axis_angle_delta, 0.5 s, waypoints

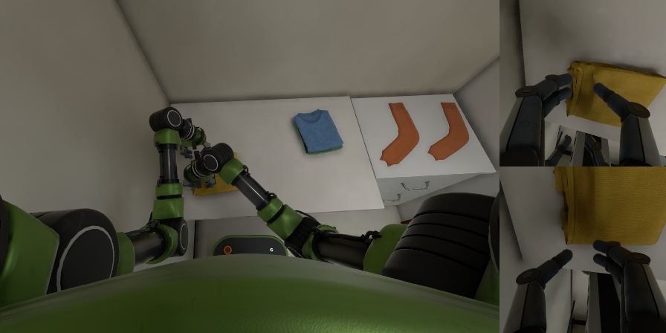R 360 187 882, 3 11 -99, 21 -97 -10, 29, tips 0 -24 146, 12 23 147, -12 23 147. L 495 219 883, -2 13 -99, 21 -97 -14, 30, tips 0 24 146, 12 -23 147, -12 -23 147. Base. Camera 92 2 1657, 40 0 -91, 0 -100 0

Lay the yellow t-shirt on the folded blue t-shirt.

right position: 2.0 -10.0 -1.0; rotation: -0.85 0.53 -0.01 0.7; gripper: 3.2; thumb: 0.0 -0.2 0.0; index: 0.0 0.1 0.0; middle: 0.0 0.1 0.0
left position: 2.0 -10.6 -1.0; rotation: -0.28 -0.06 -0.96 4.2; gripper: 3.2; thumb: 0.0 0.1 0.0; index: 0.0 -0.2 0.0; middle: 0.0 -0.2 0.0
